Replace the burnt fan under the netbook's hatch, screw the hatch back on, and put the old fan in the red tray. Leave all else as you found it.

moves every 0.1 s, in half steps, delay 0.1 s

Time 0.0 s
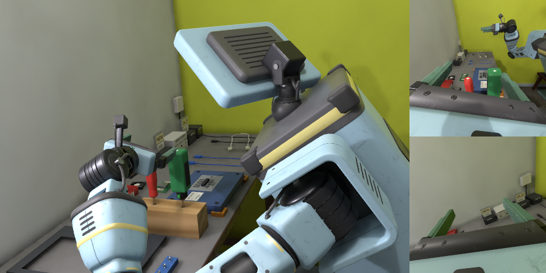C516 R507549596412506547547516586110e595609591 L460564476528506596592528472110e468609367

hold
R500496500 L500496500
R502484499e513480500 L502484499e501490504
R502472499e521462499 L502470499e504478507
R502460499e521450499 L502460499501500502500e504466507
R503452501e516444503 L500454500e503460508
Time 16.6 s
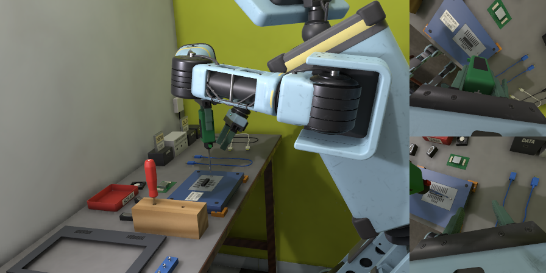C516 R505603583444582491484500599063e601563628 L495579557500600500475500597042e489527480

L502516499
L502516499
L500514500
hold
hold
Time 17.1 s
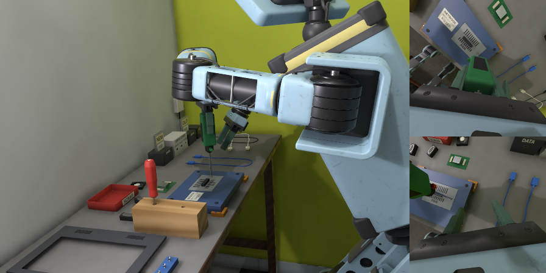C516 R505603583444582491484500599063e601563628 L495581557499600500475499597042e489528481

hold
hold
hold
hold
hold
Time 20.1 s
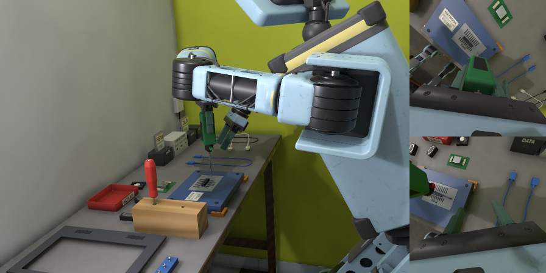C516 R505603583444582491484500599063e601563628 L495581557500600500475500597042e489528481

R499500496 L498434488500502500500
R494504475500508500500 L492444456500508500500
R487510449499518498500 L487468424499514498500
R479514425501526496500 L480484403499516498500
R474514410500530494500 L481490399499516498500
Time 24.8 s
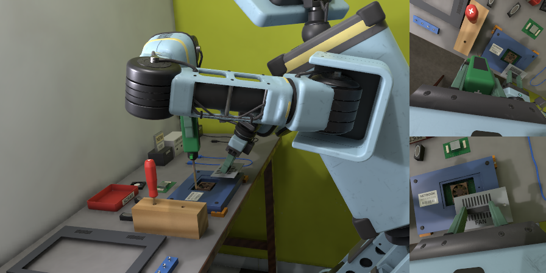C516 R509613550454587520536498593049e565590603 L484566498500600500509500600042e474523423

R523532505
R507528502
R500518500
hold
hold
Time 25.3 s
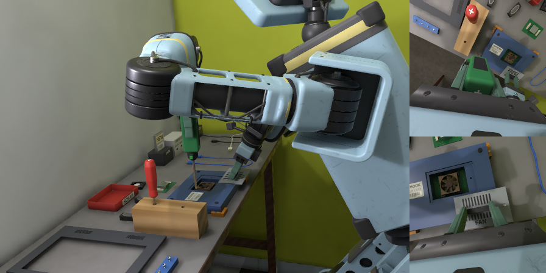C516 R513619551454586521536497593049e572592605 L484566498500600500509500600042e474523423

R500500500500500500511
hold
hold
hold
R500494500
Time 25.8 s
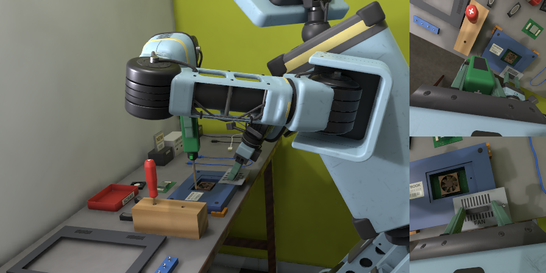C516 R513619551454586521536497593060e572592605 L484566498500600500509500600042e474523423

R497472497
R487452492499500503500
R456464470501498510500
R427490453503498516500
R426504451503498516500
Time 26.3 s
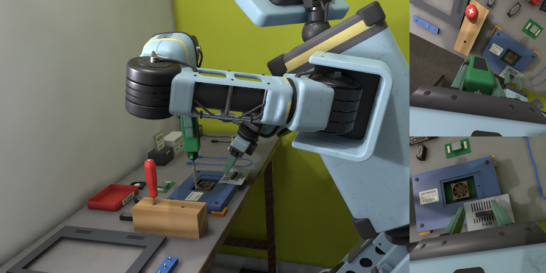C516 R506612547450584521536498593060e566591603 L484566498500600500509500600042e474523423

R445506464502498512500
R472504480
R492502494
R498500501501500502500
hold
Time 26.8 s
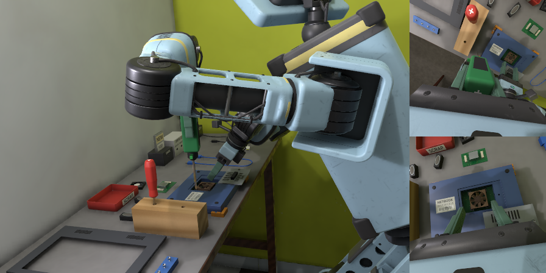C516 R496613540444580521535499594060e557592595 L484566498500600500509500600042e474523423

hold
R489516504
R476534510500502500500
R472540512
R474536511
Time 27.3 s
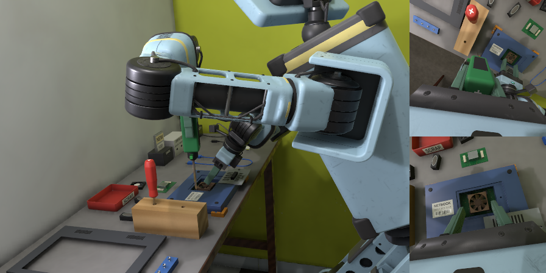C516 R493618542444580522536499593060e558592595 L484566498500600500509500600042e474523423

R478530510
R483522506
R492512503
hold
hold
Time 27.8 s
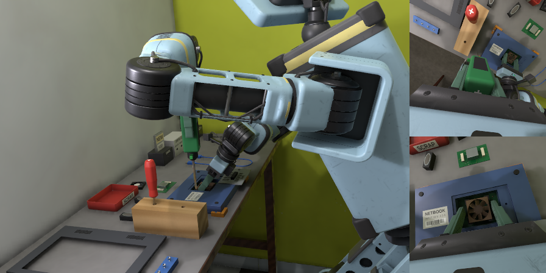C516 R488624544444580522536499593060e559593595 L484566498500600500509500600042e474523423

R500500500498500501460
R500500500500500500460
R500500500500500500460
R499498498500500500490
R500498500500500500490
R500500500500500500490
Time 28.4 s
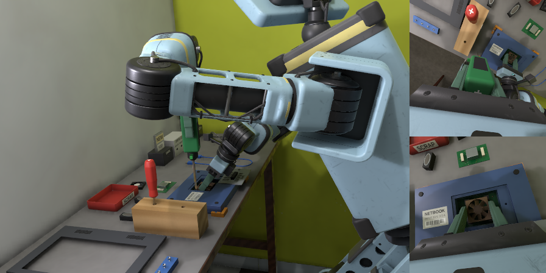C516 R488624544444580522536500593049e559593596 L484566498500600500509500600042e474523423

hold
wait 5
R499486498
R499472498
R499454498
R494444500
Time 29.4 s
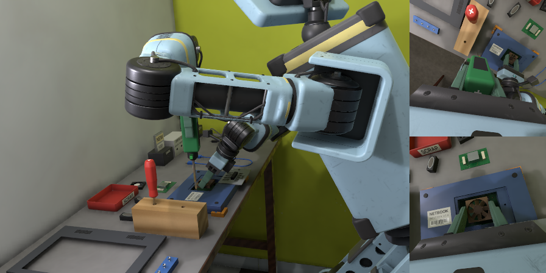C516 R488620543444580522536500593049e558592596 L484566498500600500509500600042e474523423

R464448500500498500500
R432468498500494500500
R410486497500492500500
R402498497500492500500
R402504497501492502500
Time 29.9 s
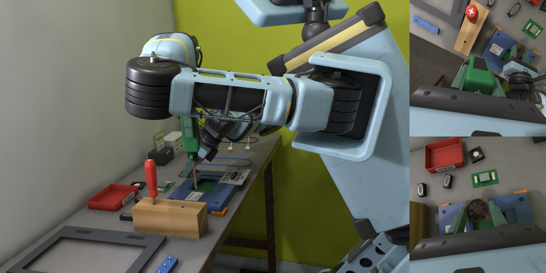C516 R473611543444580520532499595049e549586593 L484566498500600500509500600042e474523423

R398504497499490503500
R398504497499490503500
R398504499500492500500
R398504499501492502500
R399504496501490502500
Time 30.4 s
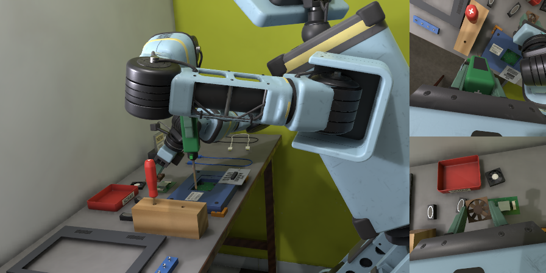C516 R445612542442580515525499597049e537579583 L484566498500600500509500600042e474523423

R402504497501490502500
R406502498501492502500
R423502498501494502500
R442502498501496502500
R468500500
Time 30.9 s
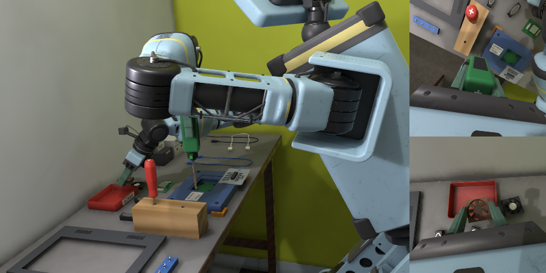C516 R422614542441580511518499598049e526569566 L484566498500600500509500600042e474523423

hold
hold
R500502500
hold
hold
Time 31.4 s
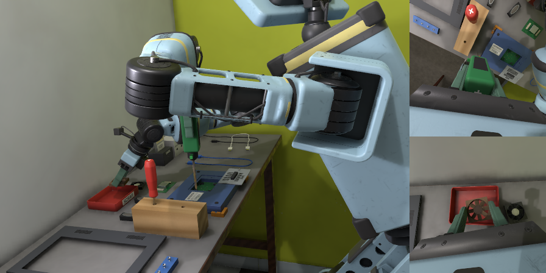C516 R419614542441580511517499599049e524567561 L484566498500600500509500600042e474523423

R497518497
R492538494
R494550494
R497548499
R500540500
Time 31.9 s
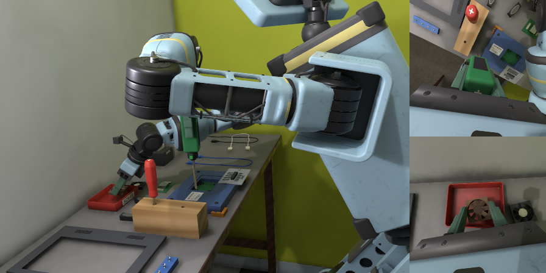C516 R418622540441580511517499599049e524567556 L484566498500600500509500600042e474523423

R500526500
R500510500
hold
hold
R500500500500498500513
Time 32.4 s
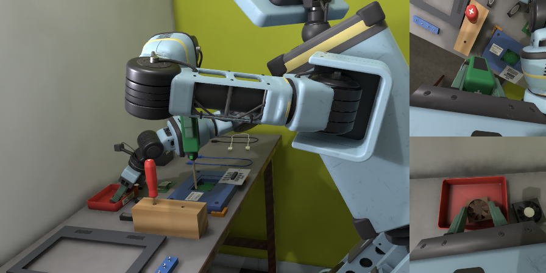C516 R418627541441580511517499599049e524569553 L484566498500600500509500600042e474523423

hold
hold
hold
R500488500
R502468499
R507450508
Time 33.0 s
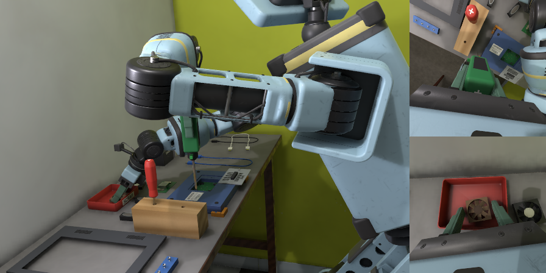C516 R418626540441580510516499599062e524569553 L484566498500600500509500600042e474523423

R515442520499500498500
R530454538499498496500
R547480558498498494500
R558502571497496492500
R558504571497496492500
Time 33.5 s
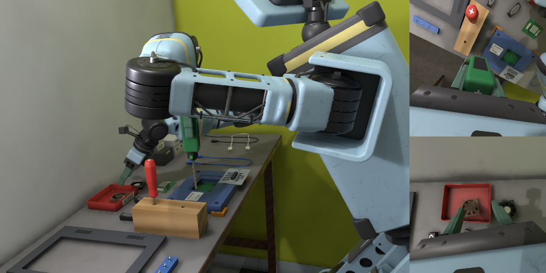C516 R424614549442581510516499599062e528570571 L484566498500600500509500600042e474523423

R551504563499496492500
R539504548
R525502530
R511502513499500498500
hold
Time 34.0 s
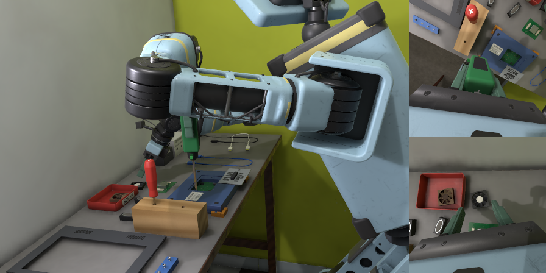C516 R436615563445583508513499599062e537574587 L484566498500600500509500600042e474523423

hold
hold
R488518502
R474536505
R470544504500502500500
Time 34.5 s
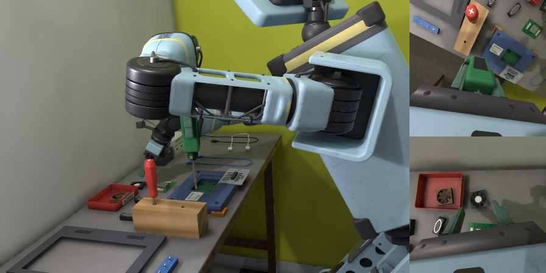C516 R435616564446584507513500599062e536574587 L484566498500600500509500600042e474523423

R472540503
R478534503
R484524503
R492512501
hold
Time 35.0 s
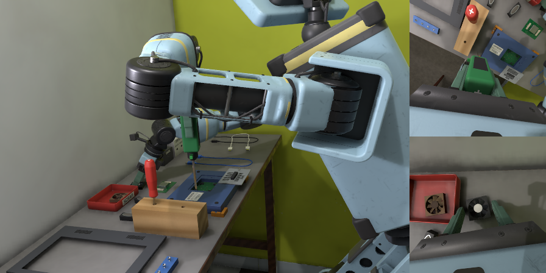C516 R429626565446584508514500599062e532574578 L484566498500600500509500600042e474523423

R500500500
R501500502500500500460
R501500502500500500460
R500500500500500500460
R500500500500500500460
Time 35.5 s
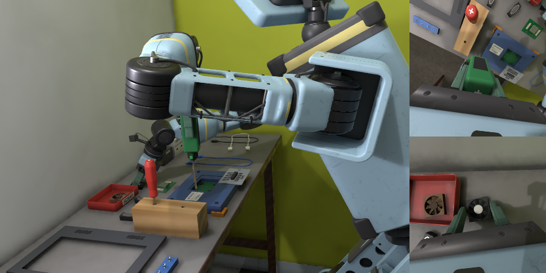C516 R428627565446584508514500599049e532574578 L484566498500600500509500600042e474523423

R500500500500500500490
R500500500500500500490
R500500500500500500490
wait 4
R500472500
R504446499
R523430492500502500500
R547438482500506500500
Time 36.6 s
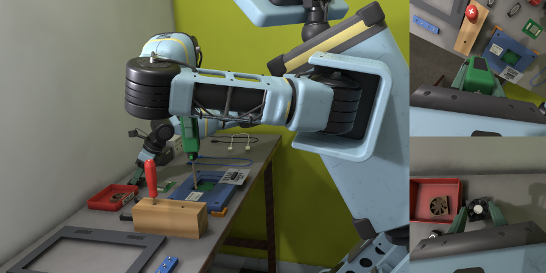C516 R428621565446584508514500599049e532573580 L484566498500600500509500600042e474523423

R572458476500508500500
R593486469499510498500
R604500465499510498500
R604502463500510500500
R604504463500512500500
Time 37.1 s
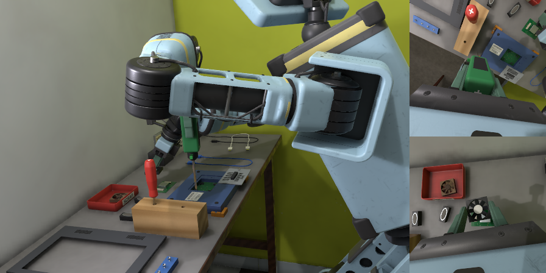C516 R448611558446584512521500598049e542577592 L484566498500600500509500600042e474523423

R605504462499512498500
R605502462499512498500
R604504465499512498500
R597512467499510498500
R583520470500508500500
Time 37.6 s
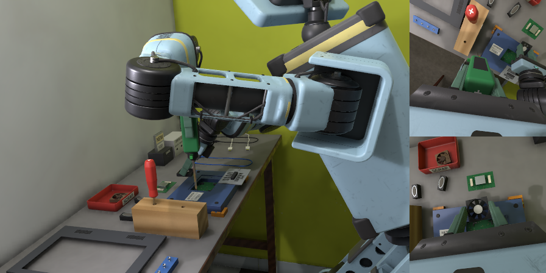C516 R476612548448584517531500595049e551585596 L484566498500600500509500600042e474523423

R552534480502506499500
R525542492
R508530497
hold
hold
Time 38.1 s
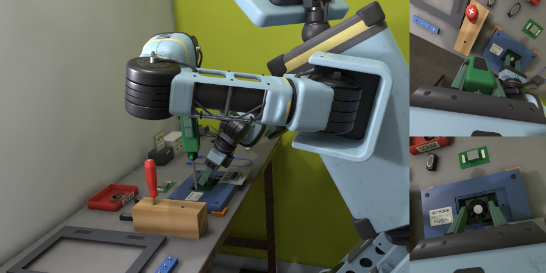C516 R488619544449584520535499594049e556590596 L484566498500600500509500600042e474523423

hold
R500508500500502500500
R501518502
R500518500
R500514500
R500512500
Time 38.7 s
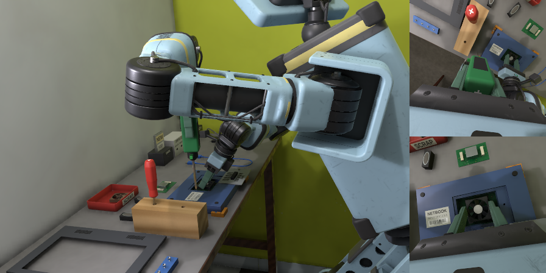C516 R489622544449584520536499593049e557591596 L484566498500600500509500600042e474523423

R500514500
hold
hold
R500508500499500498510
R500508500499500498509
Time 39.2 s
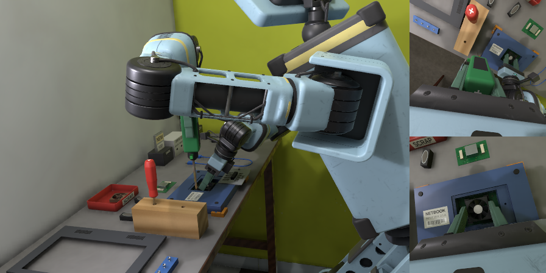C516 R489623544449584520536500593050e558592596 L484566498500600500509500600042e474523423

hold
hold
R499492503
R499476503
R503454501
R511440501
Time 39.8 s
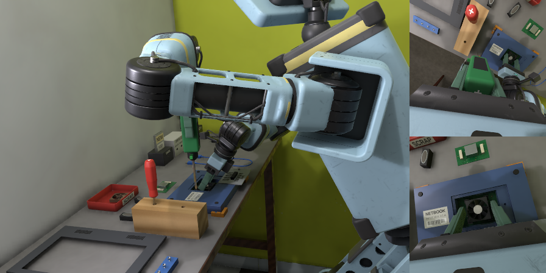C516 R488622544450584520536500593058e557591596 L484566498500600500509500600042e474523423

R530446509499500498503
R559470518501500496500
R580490526501500496500
R586498528500500494500e553508531
R573498524500500494503
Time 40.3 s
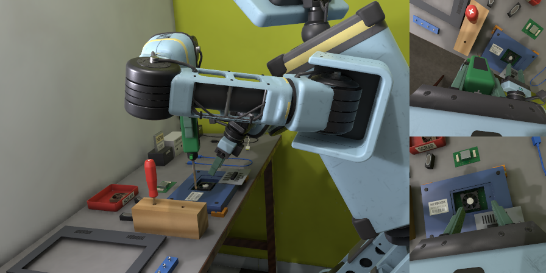C516 R500612547451585520536499593061e560588601 L484566498500600500509500600042e474523423

R556500517501498496500
R535500511
R514500504501500497500
hold
hold
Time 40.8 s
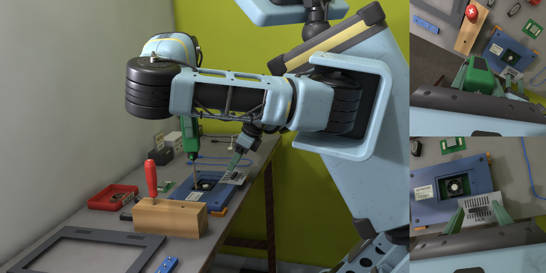C516 R513611551454586520535497594064e569589606 L484566498500600500509500600042e474523423

hold
R499518496500502500500
R498536494500504500500
R498538494
R499530498
